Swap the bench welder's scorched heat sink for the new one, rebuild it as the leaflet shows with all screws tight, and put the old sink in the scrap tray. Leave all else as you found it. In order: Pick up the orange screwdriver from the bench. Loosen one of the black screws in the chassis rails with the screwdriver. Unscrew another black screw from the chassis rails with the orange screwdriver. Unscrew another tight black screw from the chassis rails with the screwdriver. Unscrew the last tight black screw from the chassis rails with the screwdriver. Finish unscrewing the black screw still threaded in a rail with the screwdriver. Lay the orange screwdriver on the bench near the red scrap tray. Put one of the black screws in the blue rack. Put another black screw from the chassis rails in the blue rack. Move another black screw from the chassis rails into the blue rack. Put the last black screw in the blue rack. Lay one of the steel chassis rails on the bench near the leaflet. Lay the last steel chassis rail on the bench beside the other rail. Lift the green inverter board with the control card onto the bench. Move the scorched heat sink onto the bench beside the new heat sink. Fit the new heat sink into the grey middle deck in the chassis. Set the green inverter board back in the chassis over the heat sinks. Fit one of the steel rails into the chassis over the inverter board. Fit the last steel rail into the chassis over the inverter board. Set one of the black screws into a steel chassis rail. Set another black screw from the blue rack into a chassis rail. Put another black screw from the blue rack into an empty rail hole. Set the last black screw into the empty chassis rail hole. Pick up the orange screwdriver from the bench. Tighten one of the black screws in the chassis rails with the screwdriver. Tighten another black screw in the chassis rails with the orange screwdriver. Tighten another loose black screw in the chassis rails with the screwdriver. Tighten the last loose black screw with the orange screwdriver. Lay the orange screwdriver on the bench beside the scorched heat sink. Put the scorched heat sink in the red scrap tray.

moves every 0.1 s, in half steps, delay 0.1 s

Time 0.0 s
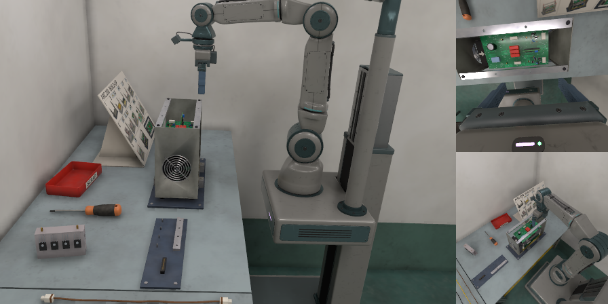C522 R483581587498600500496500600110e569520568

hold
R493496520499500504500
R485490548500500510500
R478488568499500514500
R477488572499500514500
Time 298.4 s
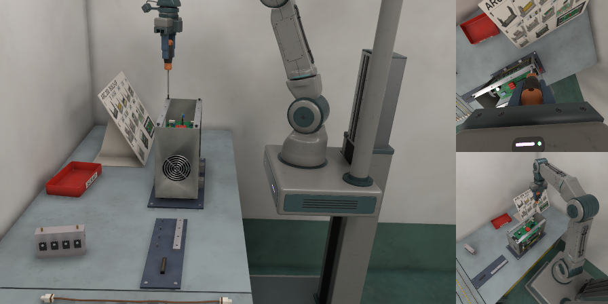C522 R453561609498600500517500599031e536502582

R497504500500398500500
R497504500500398500500
R497504500500398500500
R498502499499398502500
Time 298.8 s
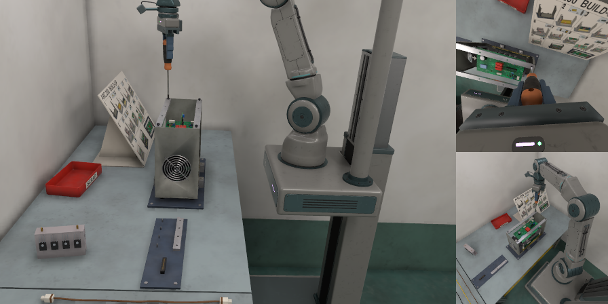C522 R452561610499600499444500583031e536502584

R498502499499400502500
R498504499499400502500
R498502499499398502500
R500502497499406502500
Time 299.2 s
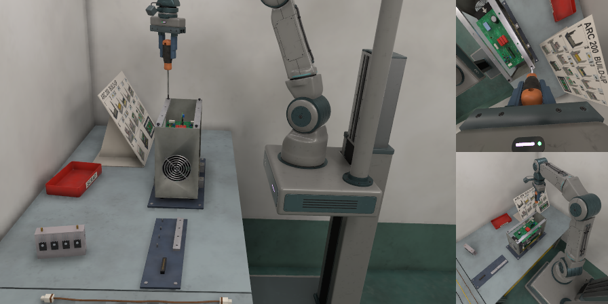C522 R452560610500600498402501522031e537503586

R500502497499442502500
R498502499499480502500
R498502499500496500500
hold
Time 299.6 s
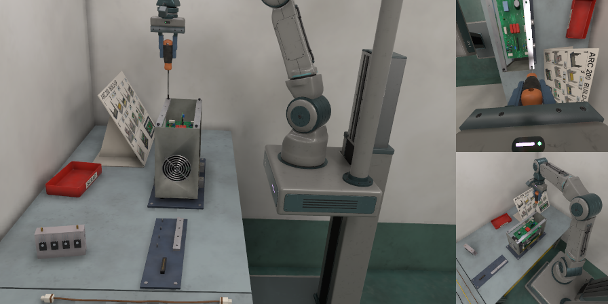C522 R452560610501600498400501495031e537503587

hold
R500498500
R498492499
R501488498
R503488500499508502500
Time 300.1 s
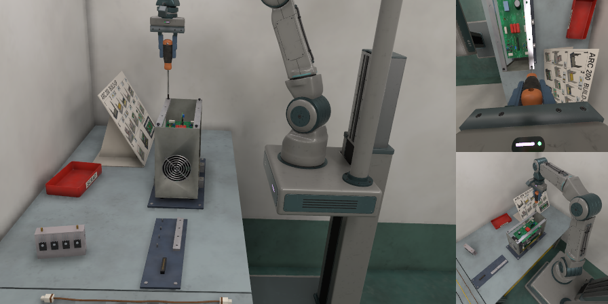C522 R452559609501600498400500495031e537503587

R502492501499542502500
R499496502500578500500
R499498502501594498500
R499500502500598500500
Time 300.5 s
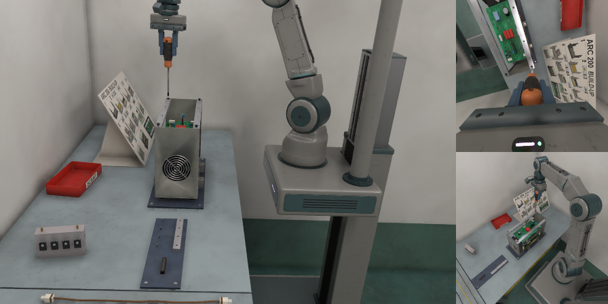C522 R452558610499600498406500534031e537502585

R502500501500598500500
R502500501500598500500
R500500500500598500500
R500500500500598500500
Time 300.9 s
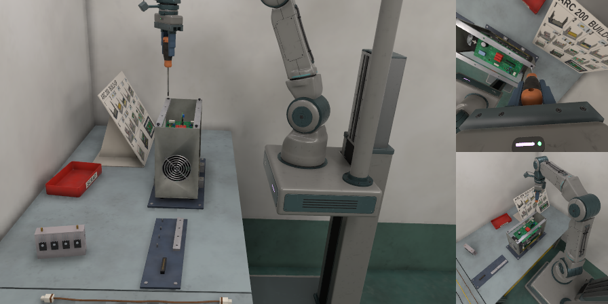C522 R453558610498600499454500589031e536502583

R502498501500598500500e498500499
R502498501500598500500
R502500501500598500500
R501500498500598500500
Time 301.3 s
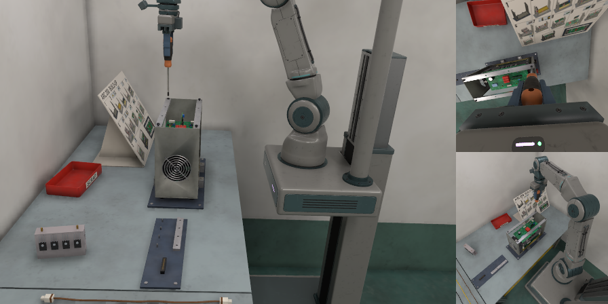C522 R453558610498600501526500597031e536502582

R501500498500600500500
R503498500500600500500
R502498501500598500500
R500498500500598500500
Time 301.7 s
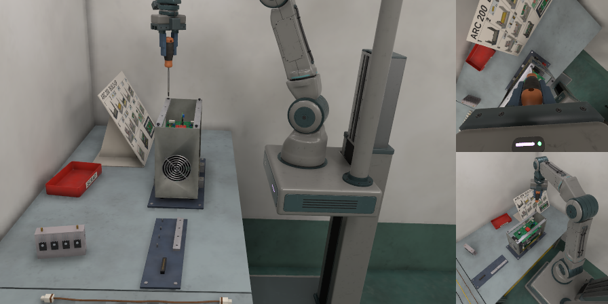C522 R453558609499600502585500553031e536502580

R500500497500598500500
R498500496500598500500
R498500499500598500500
R498500499500598500500
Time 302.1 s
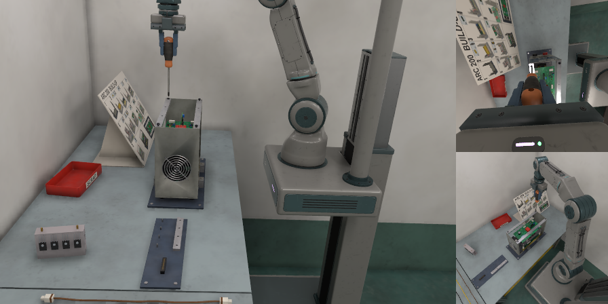C522 R452558609501600502598500482031e535502578

R498498499500598500500
R498498499500598500500
R498500499500598500500
R500500500502598501500
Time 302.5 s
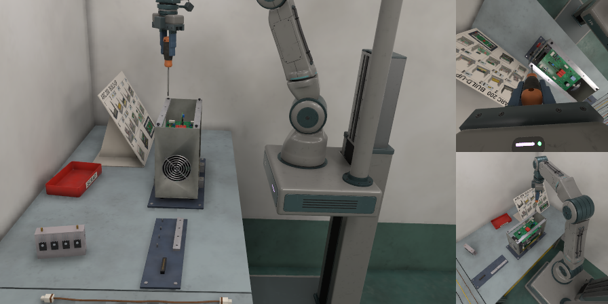C522 R452558609502600501560500420031e534502577

R500500500502598501500
R500498500500592500500
R500498500500558500500
R500500500500520500500
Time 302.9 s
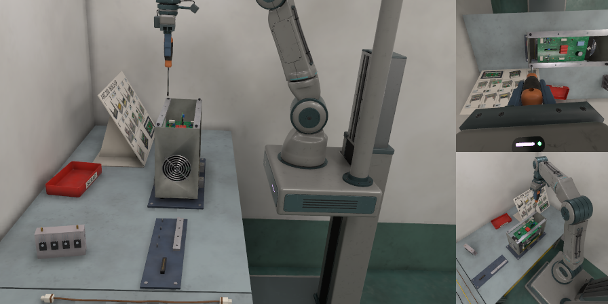C522 R452558609502600500496500400031e533502575

hold
hold
R500498500500500500500
R500498500
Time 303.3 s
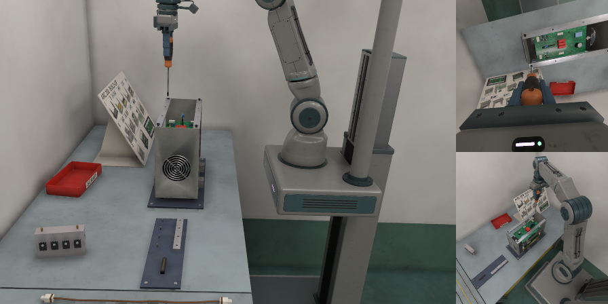C522 R452558609502600500492500400031e533502575

hold
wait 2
R502504501
R503508502
R503508502
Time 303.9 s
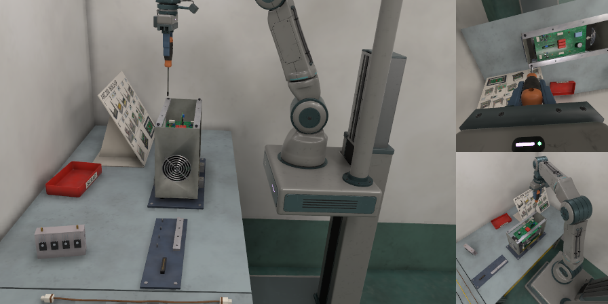C522 R452559609502600500492500400031e533502575

R502508501
R500508500
R500508500500498500500
R500504500500486500500
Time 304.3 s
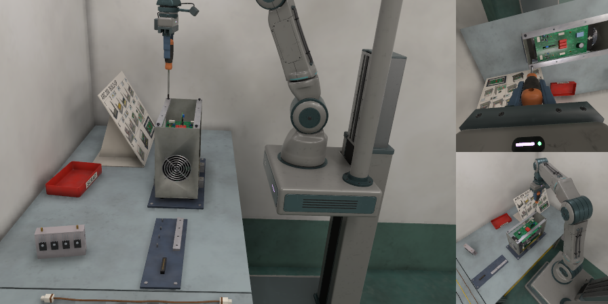C522 R452560609502600500493500400031e533502575

R500504500500470500500
R500504500500464500500
R500504500500458500500
R500504500501436498500e503500512
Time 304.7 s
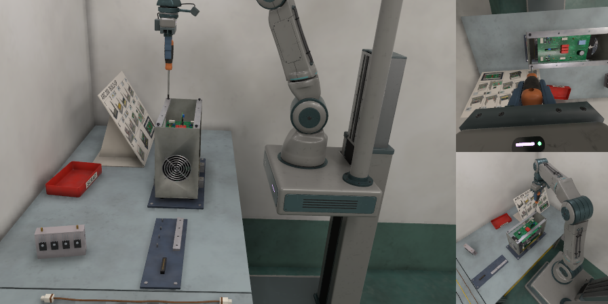C522 R452560609501600500514500401031e534502575

R500502500501412498500
R500502503498402499500
R500502503498398499500
R499502502500398500500
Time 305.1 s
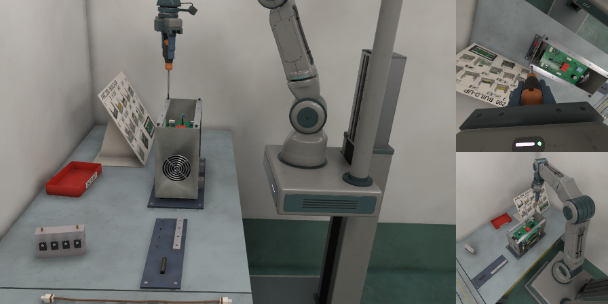C522 R452560609501600501577500437031e535502578

R500502500500398500500
R502502501500398500500
R502502501500398500500
R499502502500398500500
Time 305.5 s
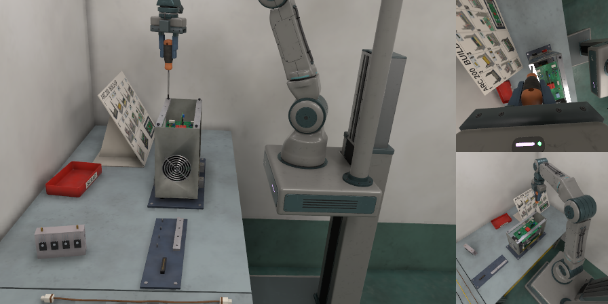C522 R452560609500600502600500498031e535502579

R499502502501400498500
R499502502501400498500
R500502503500398500500
R500502503500398500500
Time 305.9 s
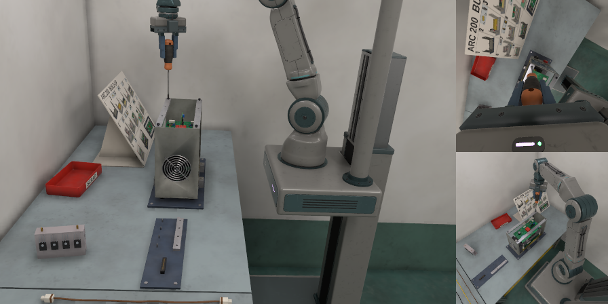C522 R453560609499600501574500567031e535502581

R499502502502400501500
R497502500502400501500
R497502500502398501500
R497502500500398500500
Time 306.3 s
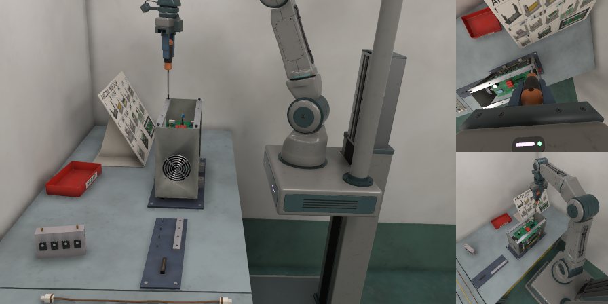C522 R453560609498600500497500600031e536502583

R497502500502400501500
R498502499502400501500
R498502499500400500500
R497502500499400502500
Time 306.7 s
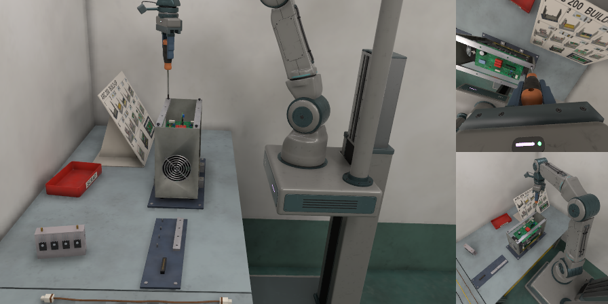C522 R452560609499600499429500571031e536502584

R498504499499400502500e507500515
R498504499499400502500
R498504499499406502500
R498504499500440500500
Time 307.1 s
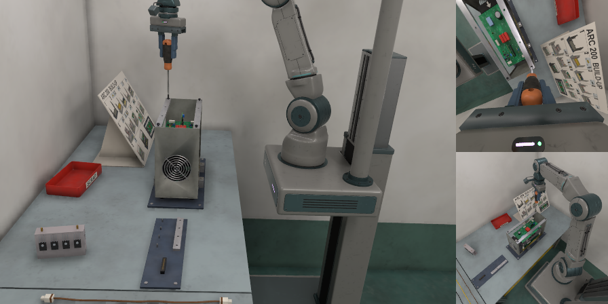C522 R452560610500600498400500505031e537503587

hold
hold
R500504500499500502500
hold
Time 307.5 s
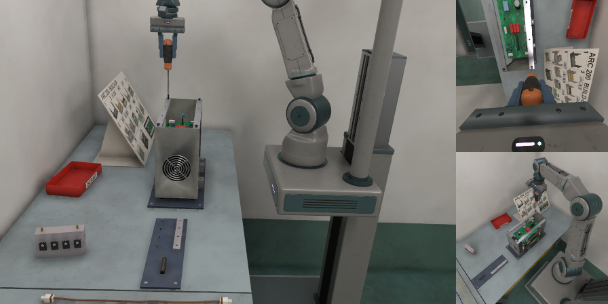C522 R452560610501600498400500495031e537503587

R498504499
R498502499
R498498499
R498490499
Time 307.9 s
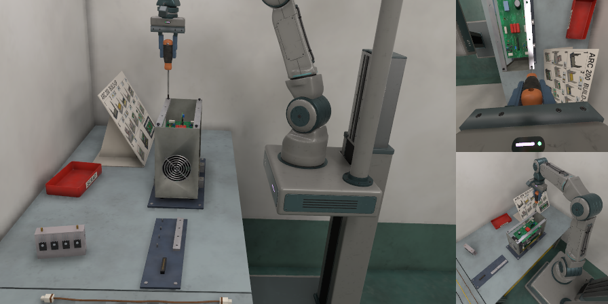C522 R452560610500600498400500495031e537503587

R497486498
R498486499500508500500
R500492500500542500500
R500496500500578500500
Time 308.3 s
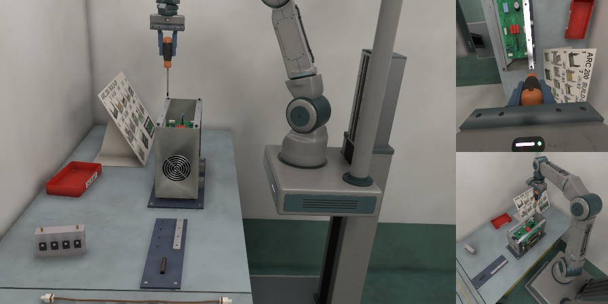C522 R452558610500600498400500502031e537503587

R502498501500596500500
R502500501500598500500
R502500501500598500500
R502500501500598500500
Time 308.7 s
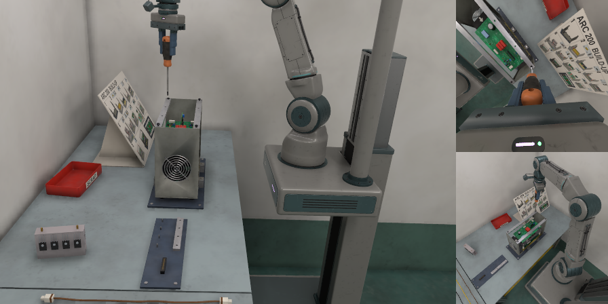C522 R452558609498600498425500566031e537502585

R502500501500598500500
R502500501500598500500
R501500498500598500500
R501500498500598500500
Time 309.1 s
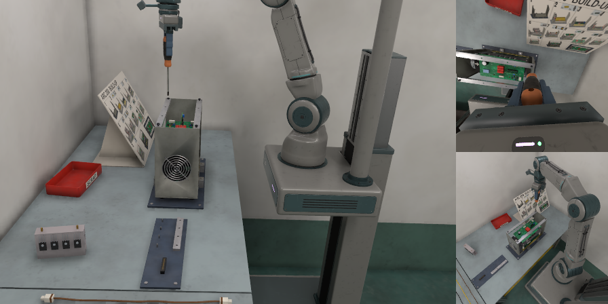C522 R453558609498600500489500599031e536502582

R500498500500598500500
R502498501500598500500
R502500501500598500500
R501500498500598500500
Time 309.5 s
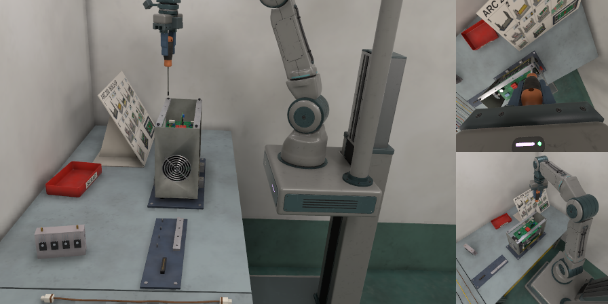C522 R453558609499600502567500575031e536502581

R501500498500598500500
R501500498500598500500
R501500498500598500500
R498500499500598500500
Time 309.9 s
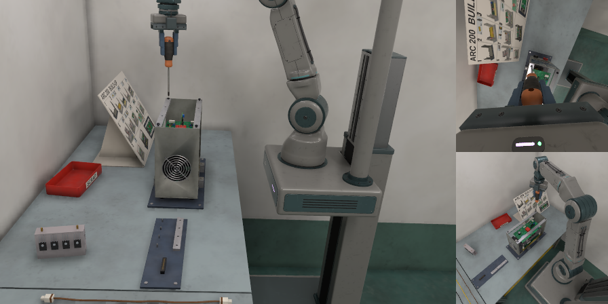C522 R453558609500600502598500519031e535502579

R498500499500600500500e500500500
R500500500500600500500
R502498501502598501500
R500498500502598501500
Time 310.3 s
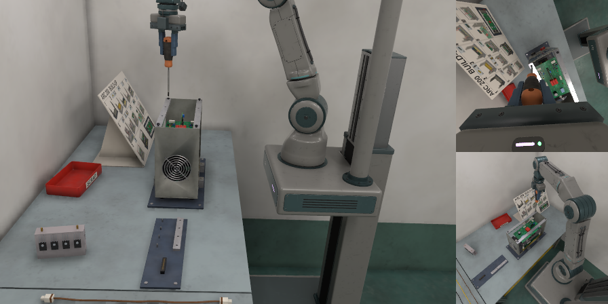C522 R452558609502600502585500447031e535502578

R498498499500598500500
R498498499499598502500
R498500499500598500500
R501500498500592500500
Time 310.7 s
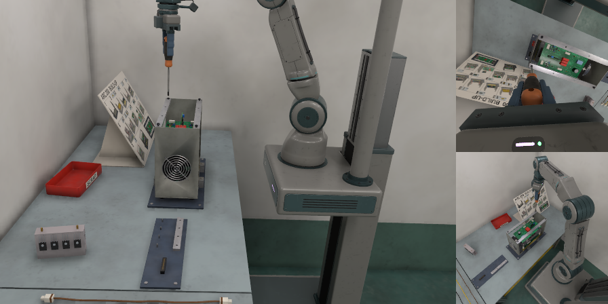C522 R452558609502600500527500404031e534502576

R500500500500558500500
hold
R500500500
hold
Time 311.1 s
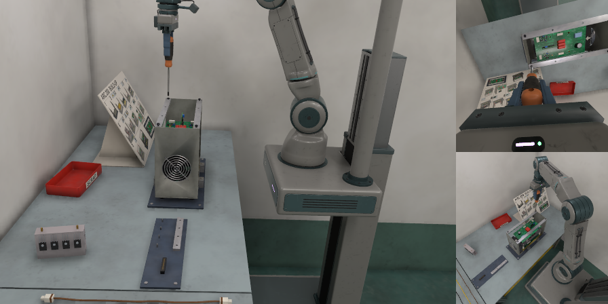C522 R452558609502600500492500400031e534502575

R500500500500500500500
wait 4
R500504500
R499508502
R499510502
R500508500
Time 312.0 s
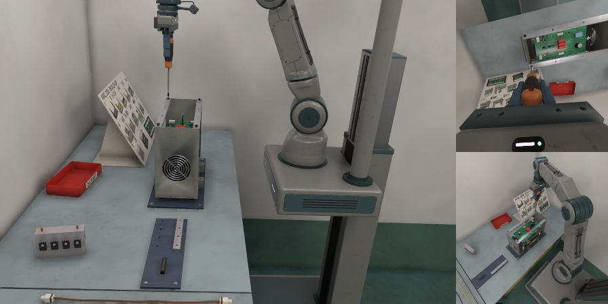C522 R452559609502600500492500400031e533502576

R500506500
R500506500500498500500
R500506500500486500500
R500504500499470502500
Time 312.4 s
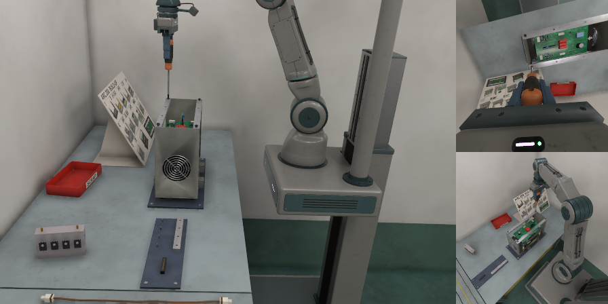C522 R452560609502600500494500400031e533502576

R500504500499464502500
R498504499500458500500
R498504499500436500500
R500504500500412500500
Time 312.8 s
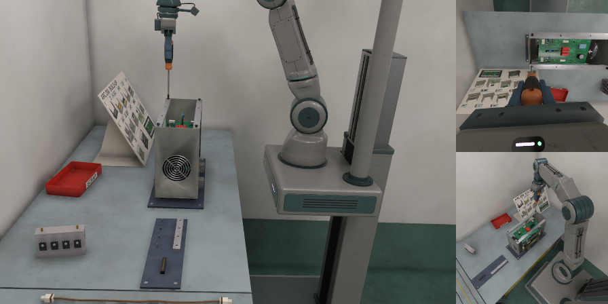C522 R452560609502600501532500405031e534502576

R500504500497400500500
R502504501498398499500
R500504500500398500500
R500504500500400500500
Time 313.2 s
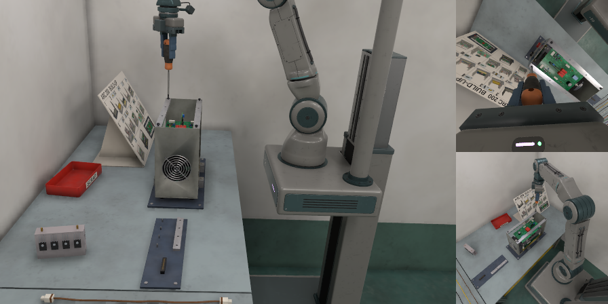C522 R452560609501600502583500444031e535502578

R499504502500398500500
R500504503498398499500
R500504503500398500500
R499504502500398500500
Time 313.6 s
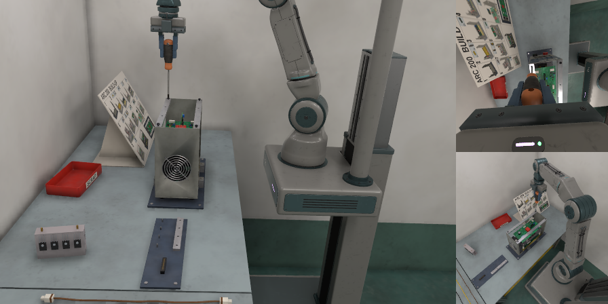C522 R452560609500600502599500516031e535502579

R499504502500398500500
R499502502500398500500
R499502502500398500500
R499502502500398500500
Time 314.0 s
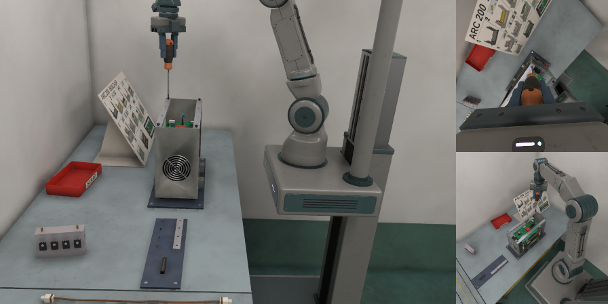C522 R453560609498600501560500580031e536502581

R499502502500400500500e504502515
R499502502500400500500
R499502502500398500500
R498502499500398500500
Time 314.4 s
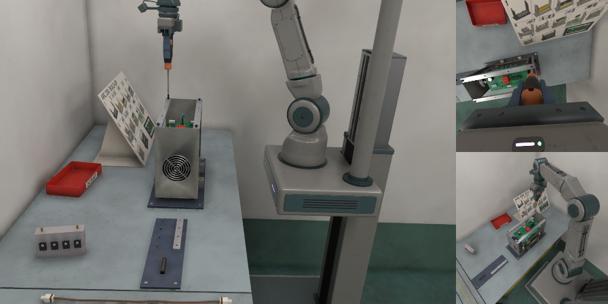C522 R453560609498600500489500599031e536502584

R498502499499400502500
R498502499499400502500
R498502499499398502500
R497502498500398500500
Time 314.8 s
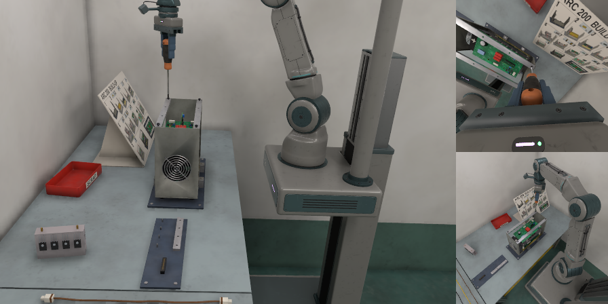C522 R453560610499600498423500564031e537502585

R498502499499400502500
R500502500499408502500
R499504502499442502500
hold
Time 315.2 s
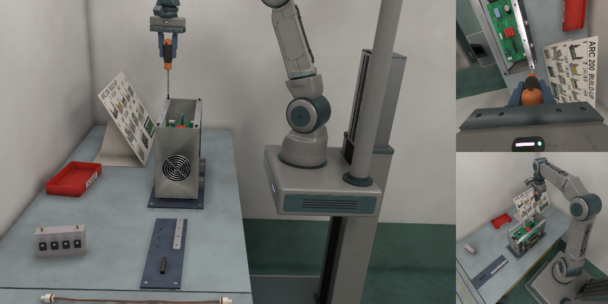C522 R452560610500600498400500500031e537503587

hold
hold
R498498499
R498492499
R500486497
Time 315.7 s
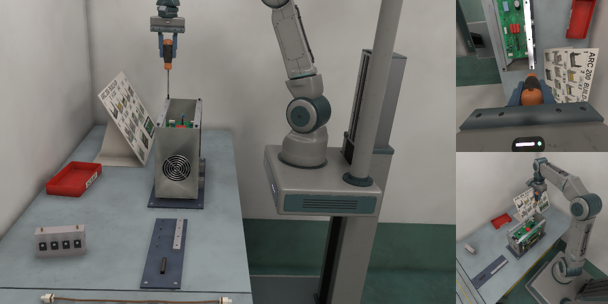C522 R452560610501600498400501496031e537503587

R501486498500506503500
R502490501500540500500
R499496502500578500500
R499500502500596500500
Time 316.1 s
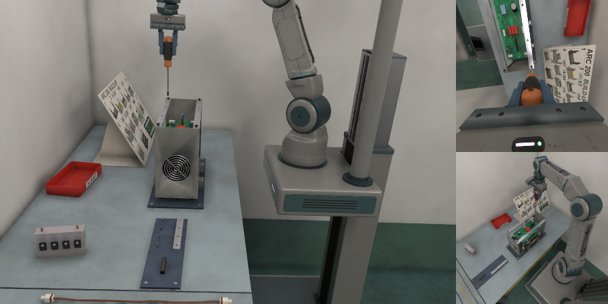C522 R452558610500600498401500517031e537502586

R502500501500598500500
R502500501500598500500
R502500501500598500500
R502500501500598500500
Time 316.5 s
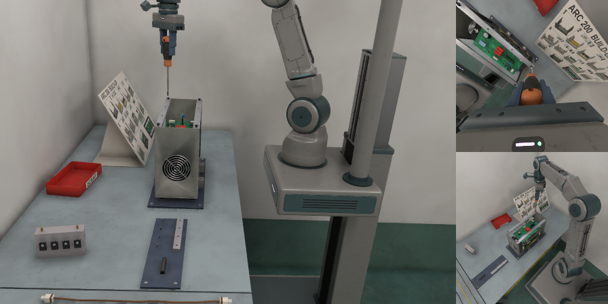C522 R452558610498600499439500579031e537502584

R500498500500598500500
R499498502500598500500
R500500500500598500500
R501500498500598500500
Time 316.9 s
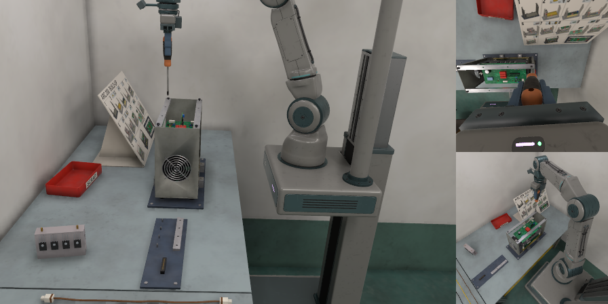C522 R452558609498600501517500599031e536502582

R501500498500598500500
R501500498499598502500
R503498500499598502500e503498500
R503498500500598500500
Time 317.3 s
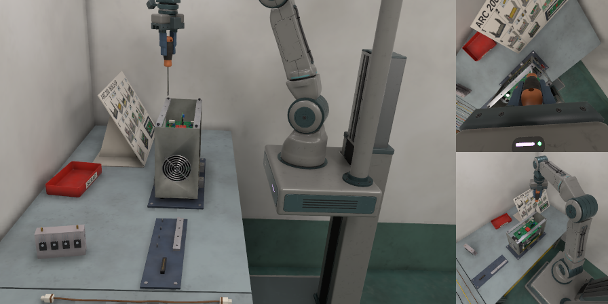C522 R452558609498600502573500568031e536502581

R500498500500598500500
R500500497500598500500
R500500497500598500500
R501498498500600500500
